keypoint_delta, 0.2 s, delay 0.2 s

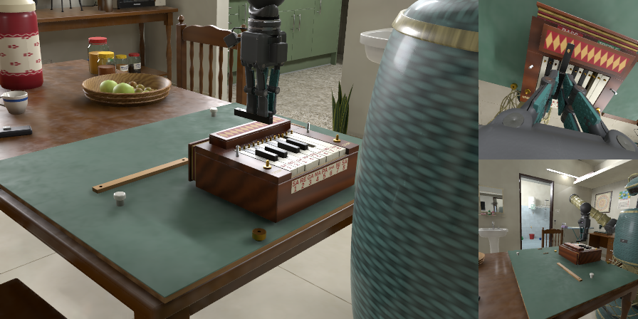R 54 303 1082, 1 100 -2, 69 1 72, 11. Base. Camera 508, 1 36 93, 100 -3 0

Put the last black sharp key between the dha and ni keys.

R586514536508499504502499497 B500500500
